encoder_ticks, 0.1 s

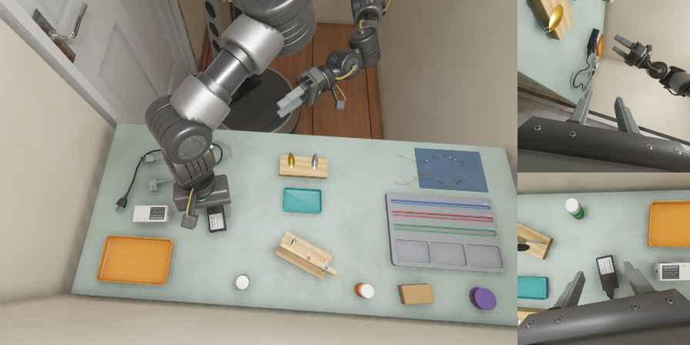R joints 100 4 108 91 64 -7 -154, 532 -583 116, 26 -16 -95, -52 -85 0, 70. L joints 41 -4 -56 80 -43 1 128, 436 -264 134, -9 -99 -14, 3 -14 99, 40. Torso joints 720. Camera 692 -581 753, -25 23 -94, 66 75 1
3181,2094,3275,3078,2772,1974,301,70,2519,2003,1408,2963,1564,2056,3501,40,720

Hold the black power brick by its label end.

3189,2093,3267,3080,2780,1983,299,70,2519,2003,1408,2963,1564,2055,3501,40,720
